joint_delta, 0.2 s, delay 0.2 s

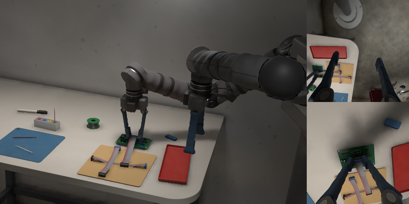R joints 44 22 -19 74 150 152 60, 604 -319 38, -6 2 -100, -93 37 6, 28. L joints 113 27 -109 110 -100 91 -154, 459 71 219, 0 0 -100, 40 92 0, 124. Camera 774 1304 859, -13 -91 -38, -99 11 7

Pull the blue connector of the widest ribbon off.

R474499517549486487514473 L500500500499500500499500
